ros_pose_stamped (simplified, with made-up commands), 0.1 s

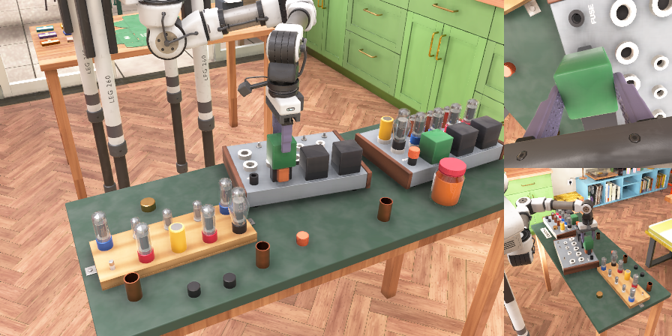R 680 90 163, 0 0 -100, -96 27 0, 55. Base. Camera 1504 -473 729, -73 42 -54, 51 86 -1
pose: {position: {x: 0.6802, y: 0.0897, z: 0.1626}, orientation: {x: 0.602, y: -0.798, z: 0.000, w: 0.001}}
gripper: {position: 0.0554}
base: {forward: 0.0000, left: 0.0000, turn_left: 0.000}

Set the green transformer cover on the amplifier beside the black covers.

pose: {position: {x: 0.6802, y: 0.0897, z: 0.1416}, orientation: {x: 0.603, y: -0.798, z: 0.000, w: 0.001}}
gripper: {position: 0.0454}
base: {forward: -0.0001, left: 0.0000, turn_left: 0.000}
